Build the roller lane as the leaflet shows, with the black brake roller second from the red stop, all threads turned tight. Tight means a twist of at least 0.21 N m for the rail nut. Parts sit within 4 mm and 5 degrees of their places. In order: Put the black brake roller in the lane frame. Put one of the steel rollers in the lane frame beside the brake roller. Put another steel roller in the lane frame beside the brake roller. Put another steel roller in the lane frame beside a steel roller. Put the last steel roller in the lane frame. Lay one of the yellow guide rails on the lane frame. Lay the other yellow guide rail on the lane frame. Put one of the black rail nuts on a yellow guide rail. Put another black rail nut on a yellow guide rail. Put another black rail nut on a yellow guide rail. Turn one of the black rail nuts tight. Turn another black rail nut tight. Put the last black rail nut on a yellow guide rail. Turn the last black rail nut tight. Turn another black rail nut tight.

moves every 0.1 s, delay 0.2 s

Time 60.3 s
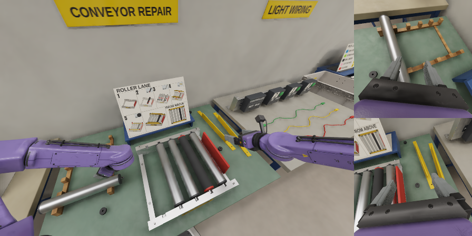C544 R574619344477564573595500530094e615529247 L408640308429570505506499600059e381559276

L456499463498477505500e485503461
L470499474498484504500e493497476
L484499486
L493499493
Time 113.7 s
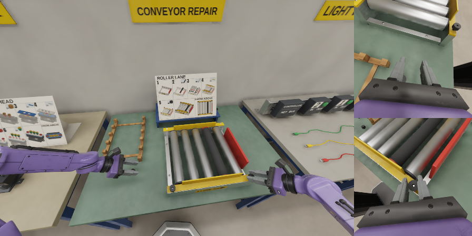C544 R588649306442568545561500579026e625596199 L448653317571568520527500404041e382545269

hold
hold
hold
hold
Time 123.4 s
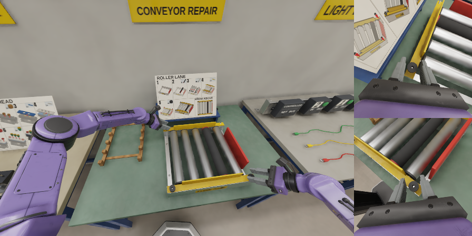C544 R588645305442569543559499581038e625596199 L486645383568568527537500407038e413568304

R500497494497457485500 L509497425498533519500
R501500494498456484500 L509501421499535520500
R501501495499456484500 L507502420500535520500e515464492
R502501495501456484500 L506502421502535520500e519464491
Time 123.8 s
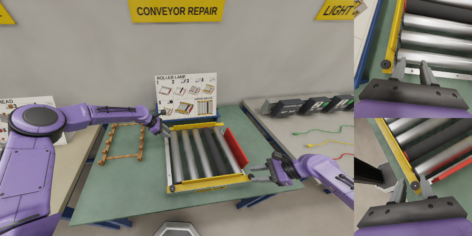C544 R587642303441580513516497599038e631589212 L489642361559581505504503400038e413556301

R503501496503456485500 L506502422504536519500e523463489
R503501497506456486500 L506502423507536519500e531461487
R504501499508456486500 L506501424508536518500e537460484
R504500500510456487500 L506500425510535517500e542460480
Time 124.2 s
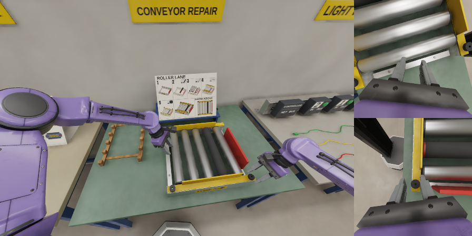C544 R588643302458590486462497592038e635581228 L492643333536593488461503408038e419543298

R504500501511456489500 L507500427512535515500e548461475
R503500502512456491500 L506503431512533514500e552465472
R502500502513457492500 L505506439511530512500e554472471
R501501503515457493500 L503512456508521508500e546484479
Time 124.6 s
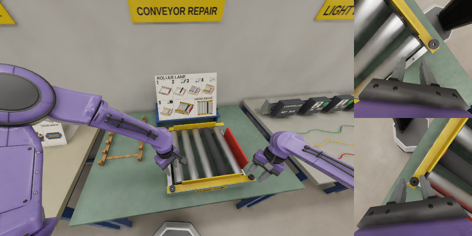C544 R590643302482597481418496558038e635577237 L495643307511599491425503433038e433529291

R501503504515457495500 L502518473505513505500e534497491
R500510504513464496500 L500519488e521505501
R499518504509473497500 L500515496e512507505
R499519502505484498500 L500508500
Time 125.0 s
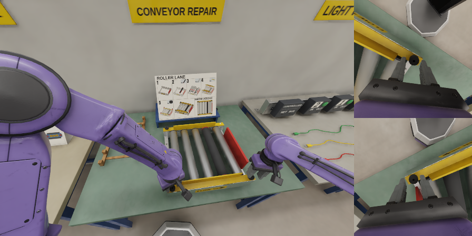C544 R590644303497600494400498507038e635578237 L496647292500600500411500454038e450521283

R500516501
R500509500501498500500 L500501500
hold
hold
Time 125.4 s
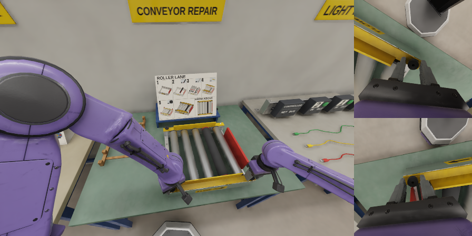C544 R590650304500600499401500488038e635579235 L496650292500600500411500454038e454523284

hold
R500500500
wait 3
R500500501500497500500
R500500501500479500500 L499500501500499500500
R500500501500458500500 L499500501500498500500
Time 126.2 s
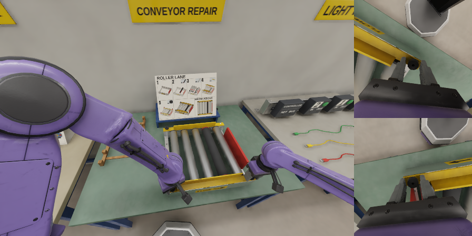C544 R590651304500600500401500488038e635579235 L496651292500600500411500454038e454523284

R500499500500444500500 L500500500500497500500
R500499500500439500500 L500500500500497500500
R500500500500438500500 L500500500500497500500
R500500500500438500500 L500500500500497500500
